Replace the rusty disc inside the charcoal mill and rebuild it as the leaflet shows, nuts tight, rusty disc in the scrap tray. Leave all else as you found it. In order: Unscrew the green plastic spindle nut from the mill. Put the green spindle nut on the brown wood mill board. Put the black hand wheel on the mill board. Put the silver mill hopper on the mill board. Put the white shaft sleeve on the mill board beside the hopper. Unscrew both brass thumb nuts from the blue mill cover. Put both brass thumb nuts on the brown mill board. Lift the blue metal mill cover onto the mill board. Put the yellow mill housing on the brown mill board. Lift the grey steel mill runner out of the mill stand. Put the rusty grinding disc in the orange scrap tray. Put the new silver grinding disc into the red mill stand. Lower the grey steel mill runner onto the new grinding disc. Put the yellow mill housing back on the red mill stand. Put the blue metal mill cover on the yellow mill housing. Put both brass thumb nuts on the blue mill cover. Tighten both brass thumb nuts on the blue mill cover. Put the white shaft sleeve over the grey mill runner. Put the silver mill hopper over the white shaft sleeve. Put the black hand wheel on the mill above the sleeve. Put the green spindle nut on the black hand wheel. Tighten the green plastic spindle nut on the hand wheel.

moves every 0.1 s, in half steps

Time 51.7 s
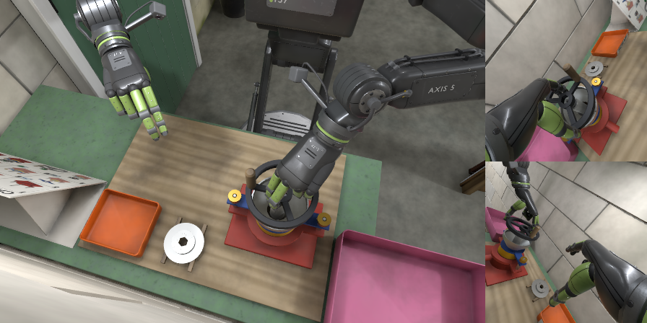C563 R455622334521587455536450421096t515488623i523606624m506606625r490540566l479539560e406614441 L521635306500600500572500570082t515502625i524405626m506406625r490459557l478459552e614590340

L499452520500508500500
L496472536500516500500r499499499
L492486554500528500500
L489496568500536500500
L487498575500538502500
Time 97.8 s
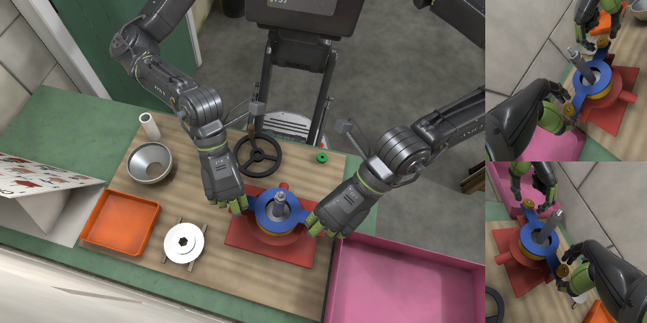C563 R492660310500600500533500405041t514519624i524575625m506575625r490540566l479539560e435628390 L541659295500600500578500563041t516481624i524425626m506425625r490460566l478460559e626598345

Lt499501500
hold
hold
hold
hold
R502496502 L502498502
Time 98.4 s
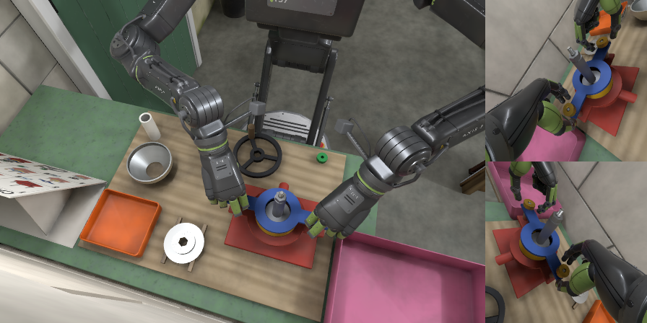C563 R492661310500600500533500406041t515519625i524575625m506575625r490540566l479539560e435628389 L541659295500600500578500563042t515482624i524425626m506425625r490460566l478460559e627598345

hold
hold
hold
R463498512 L496496540
R439498521 L497496566
